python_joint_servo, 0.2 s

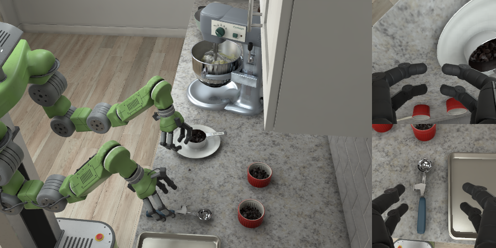R joints 2 -4 96 47 52 -130 132, 609 -201 126, 57 5 -82, 9 -100 0, 92, tips 19 -54 146, 18 54 147, -18 54 147, -18 -54 147. L joints -7 13 80 39 124 152 4, 605 102 79, 29 -15 -94, 55 83 4, 20, tips 18 18 131, 18 -18 131, -18 -18 131, -18 18 131. Torso joints 579. Camera 792 -962 1136, -11 74 -66, 99 12 -3
right.servo_j([0.041, -0.077, 1.677, 0.817, 0.901, -2.274, 2.303])
right.gripper.move(0.092)
right.move_thumb(0.019, -0.054, 0.146)
right.move_index(0.018, 0.054, 0.147)
right.move_middle(-0.018, 0.054, 0.147)
right.move_ring(-0.018, -0.054, 0.147)
left.servo_j([-0.127, 0.228, 1.403, 0.685, 2.161, 2.646, 0.070])
left.gripper.move(0.020)
left.move_thumb(0.018, 0.018, 0.131)
left.move_index(0.018, -0.018, 0.131)
left.move_middle(-0.018, -0.018, 0.131)
left.move_ring(-0.018, 0.018, 0.131)
torso.move(0.579)

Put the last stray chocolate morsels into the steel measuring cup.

right.servo_j([0.040, -0.070, 1.673, 0.812, 0.896, -2.273, 2.304])
right.gripper.move(0.093)
right.move_middle(-0.018, 0.053, 0.147)
right.move_ring(-0.018, -0.054, 0.146)
left.servo_j([-0.171, 0.409, 1.230, 0.605, 2.243, 2.578, 0.030])
left.move_thumb(0.018, 0.018, 0.130)
left.move_index(0.018, -0.018, 0.130)
left.move_middle(-0.018, -0.018, 0.130)
left.move_ring(-0.018, 0.018, 0.130)
